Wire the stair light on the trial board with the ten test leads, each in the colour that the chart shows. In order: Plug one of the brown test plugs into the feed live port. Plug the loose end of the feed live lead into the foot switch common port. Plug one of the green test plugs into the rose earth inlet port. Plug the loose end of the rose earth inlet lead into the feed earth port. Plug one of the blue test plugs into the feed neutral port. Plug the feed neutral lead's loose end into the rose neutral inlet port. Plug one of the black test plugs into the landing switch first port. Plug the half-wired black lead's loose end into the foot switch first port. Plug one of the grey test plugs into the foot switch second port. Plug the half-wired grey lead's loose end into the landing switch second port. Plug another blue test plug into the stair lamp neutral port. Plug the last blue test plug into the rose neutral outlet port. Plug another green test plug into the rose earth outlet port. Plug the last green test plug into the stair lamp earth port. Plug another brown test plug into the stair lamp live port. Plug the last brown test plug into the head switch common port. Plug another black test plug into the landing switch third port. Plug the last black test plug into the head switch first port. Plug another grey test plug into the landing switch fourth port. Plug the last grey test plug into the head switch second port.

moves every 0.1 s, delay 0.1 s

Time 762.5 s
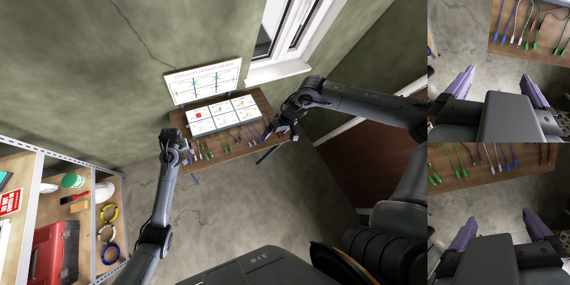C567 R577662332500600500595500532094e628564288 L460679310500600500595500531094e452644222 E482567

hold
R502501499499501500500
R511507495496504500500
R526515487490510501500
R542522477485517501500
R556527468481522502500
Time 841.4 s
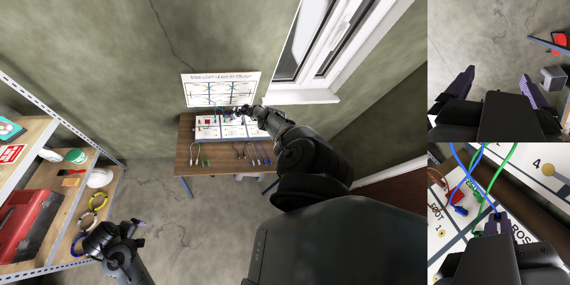C557 R521702442437566540553500585012e561612352 L418681248500600500536500593094e480647186 E431557

hold
hold
R500502500499500499500
hold
R500498500
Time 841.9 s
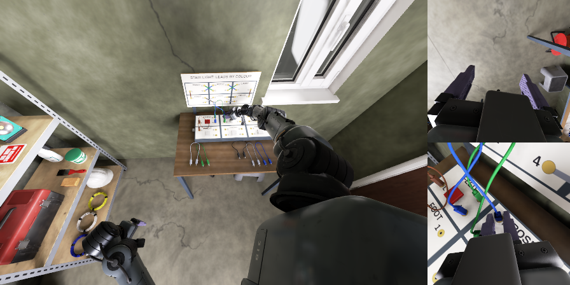C557 R521703442437567540554500584021e561612352 L418681248500600500536500593094e480647186 E431557

R505491496
R513484493500500500507
R523480490
R528480483500501499500
R530482475498503496500
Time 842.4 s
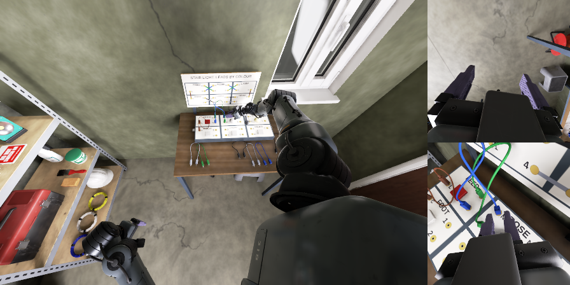C557 R531693436439568541555499583028e569590360 L418681248500600500536500593094e480647186 E431557

R530486468496505493500
R526489460492507491500
R515492449487509490500e537456488 Le500499500
R505493440483510489500
R501494438482510489500
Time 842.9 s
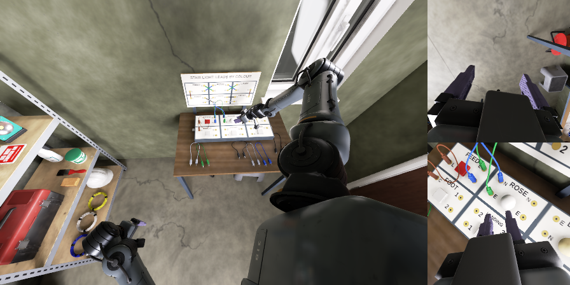C557 R541688413457583535567503574028e589565355 L418682248500600500536500593094e480647186 E431557

R501494438481511490500
R502495438480511490500
R501497443478511490500
R500499453476512489500
R500501464475512487500
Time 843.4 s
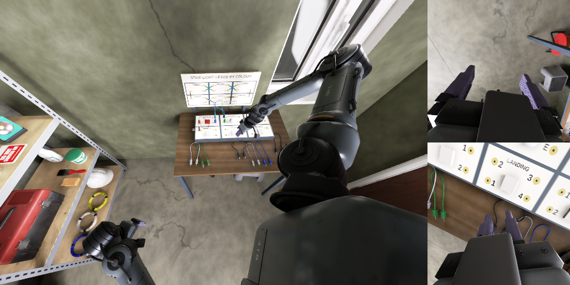C557 R542686380481598503584514553028e594557352 L418682248500600500536500593094e480647186 E431557

R500503476475511486500
R499506484476511486500
R499511489476512485500
R499516491477512485500
R499524493478512486500
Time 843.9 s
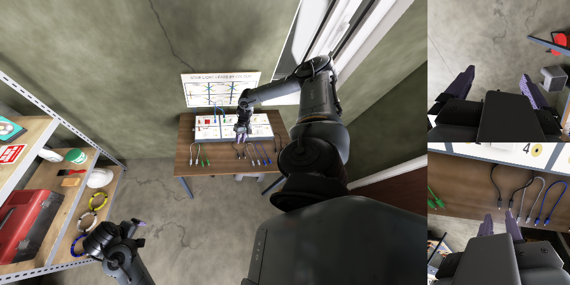C557 R542690373502594465595510530028e579572360 L418682248500600500536500593094e480647186 E431557

R500529494480511487500
R499528496484508489500e442547502
R499524498489505492500
R498513502
R501505501499501499500
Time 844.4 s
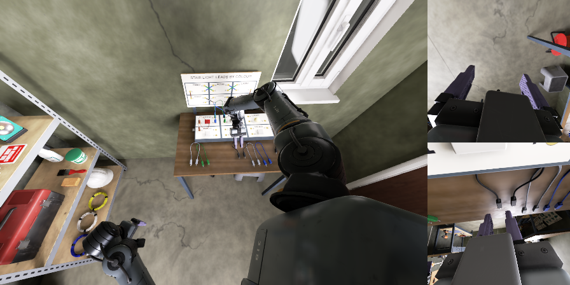C557 R541703371510580441599499516028e553594361 L417681248500600500536500593094e480647186 E431557

hold
hold
R501510494501501500500
R503520488
R505521485501501500500
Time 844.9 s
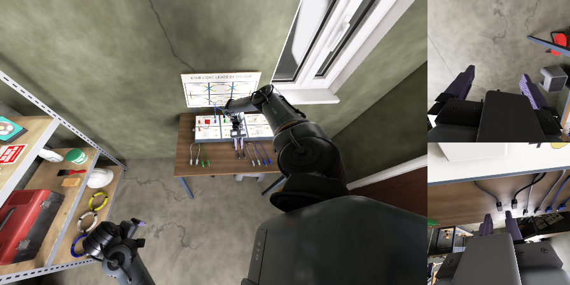C557 R542707369510581441599499515028e554595360 L418682248500600500536500593094e480647186 E431557

R503518488501501501500
R502514491
R501511493
R500506496
R500502499
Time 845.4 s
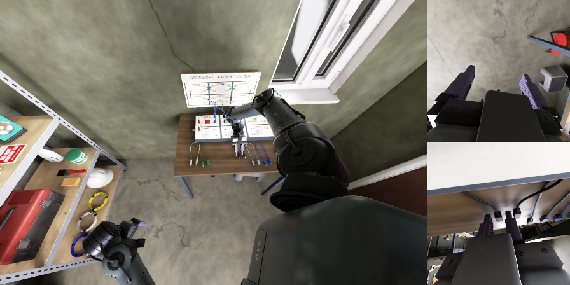C557 R543714364508581442599500514028e556598359 L418682248500600500536500593094e480647186 E431557

hold
R500500500500500500472
hold
hold
hold
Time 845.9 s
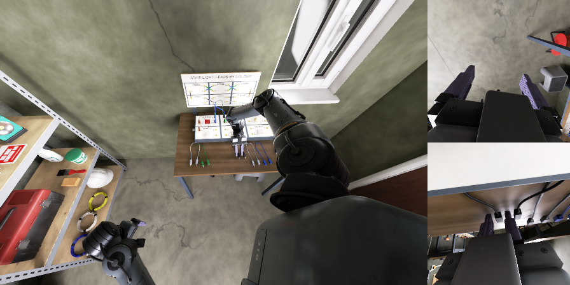C557 R543714364508581442599500514012e556598359 L418682248500600500536500593094e480647186 E431557

hold
hold
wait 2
R500487500
R500474501501499501500
R499465503505497505500
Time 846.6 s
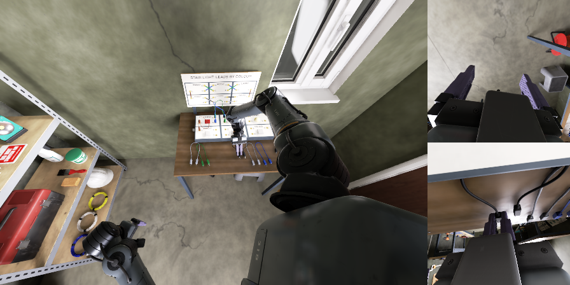C557 R543707364508582444599501515012e560593361 L418681248500600500536500593094e480647186 E431557

R497463502508496511500
R497463502511495516500
R495465503515495521500
R493467503517496523500
R493468502518496522500e543453478
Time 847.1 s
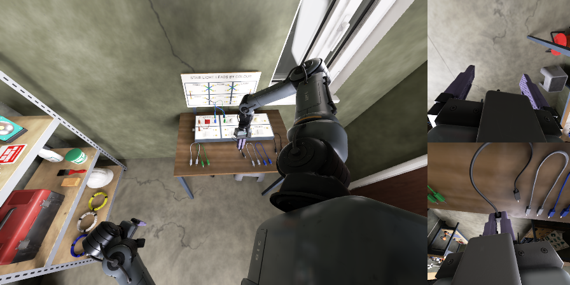C557 R540687366482593468592528529012e585564357 L418682248500600500536500593094e480647186 E431557

R493468502520494519500
R493467502522492516500
R493465503522488512500
R492464504522484507500
R492464505521481503500
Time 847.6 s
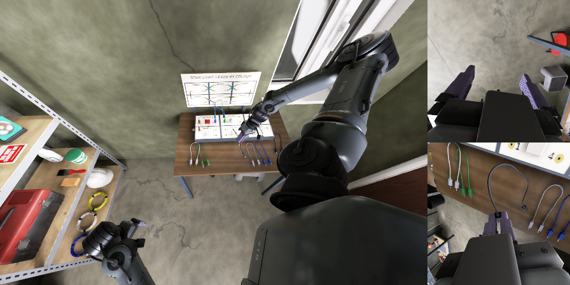C557 R537670367464593497576531557012e601545344 L418681248500600500536500593094e480647186 E431557

R491464505519479502500
R489465506518479503500
R486467507517479506500
R482470509517480510500
R479473511518483513500
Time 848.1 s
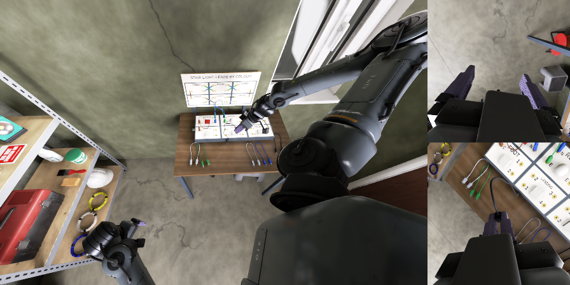C557 R530651371453587514545511589012e606534334 L418681248500600500536500593094e480647186 E431557

R480480511515487512500
R483487509511490509500
R489494505506494506500
hold
R500500500
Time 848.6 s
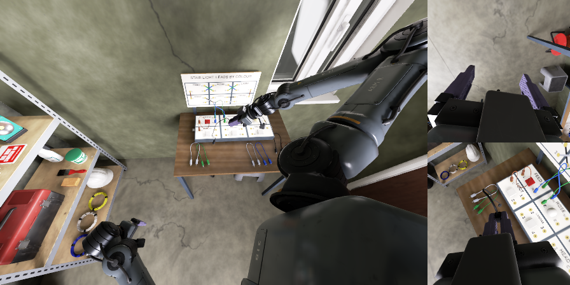C557 R522645375438576519530500596012e609536333 L418681248500600500536500593094e480647186 E431557

hold
hold
hold
hold
hold
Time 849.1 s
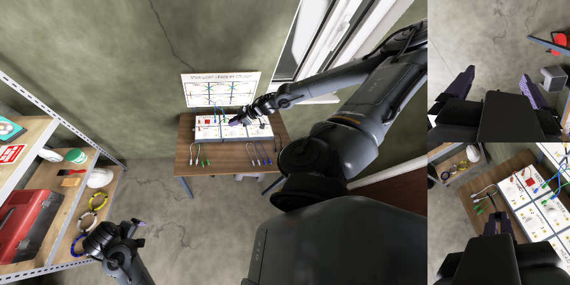C557 R522645375438576519530500595012e609536333 L418681248500600500536500593094e480647186 E431557

hold
hold
hold
hold
hold
